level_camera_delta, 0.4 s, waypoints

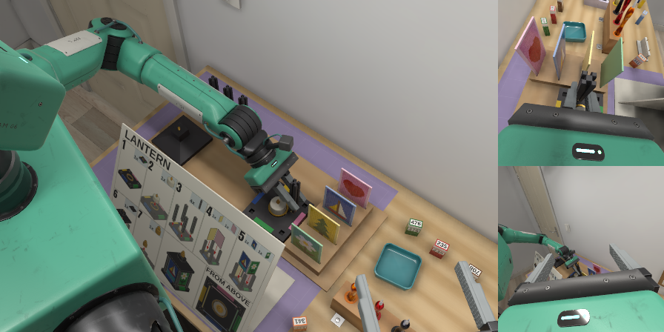R 167 562 196, -11 7 99, 99 -1 12, 110. L 59 940 511, 56 68 -47, -64 0 -76, 15. Camera 1035, -4 84 54, 100 5 0

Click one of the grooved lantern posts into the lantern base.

R500500500500500500500 L506502506500500500485
